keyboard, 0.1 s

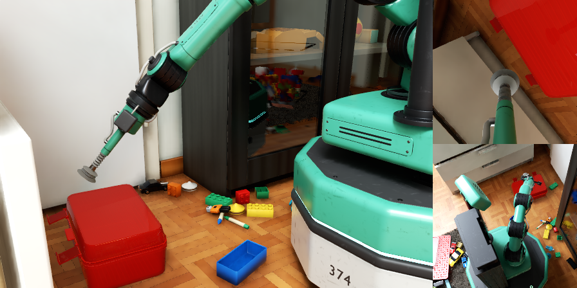R -269 342 785, -62 76 -20, 78 60 -14, 40. Camera 548, 0 33 95, 100 0 0

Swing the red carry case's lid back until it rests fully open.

> a1 s19 i1 q7 l1
